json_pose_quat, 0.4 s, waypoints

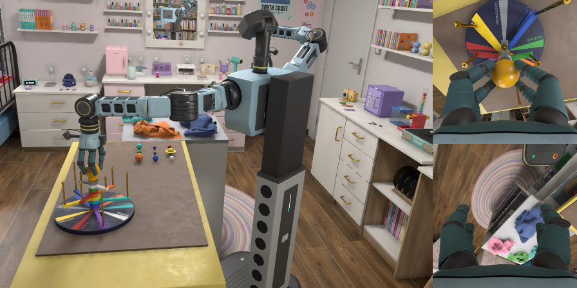R 354 -442 371, 0 0 -100, 0 100 0, 112, tips 19 -66 131, 19 66 131, -19 66 131, -19 -66 131. L 212 689 183, 0 0 -100, 60 -80 0, 28, tips 20 21 130, 19 -22 131, -19 -21 131, -19 23 131. Base. Camera -906 1340 766, 61 -70 -36, -74 -67 5
{"right": {"position": [0.354, -0.442, 0.371], "rotation": [0.001, 0.000, 1.000, -0.001], "gripper": 0.112, "thumb": [0.019, -0.066, 0.131], "index": [0.019, 0.066, 0.131], "middle": [-0.019, 0.066, 0.131], "ring": [-0.019, -0.066, 0.131]}, "left": {"position": [0.212, 0.689, 0.183], "rotation": [0.000, 0.950, 0.313, 0.001], "gripper": 0.028, "thumb": [0.020, 0.021, 0.130], "index": [0.019, -0.022, 0.131], "middle": [-0.019, -0.021, 0.131], "ring": [-0.019, 0.023, 0.131]}, "base": [0.000, 0.000, 0.000]}

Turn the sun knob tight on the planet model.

{"left": {"position": [0.212, 0.690, 0.182], "rotation": [0.001, 0.952, 0.307, 0.002], "gripper": 0.030, "thumb": [0.020, 0.023, 0.130], "index": [0.019, -0.025, 0.131], "middle": [-0.019, -0.023, 0.131], "ring": [-0.019, 0.025, 0.131]}}
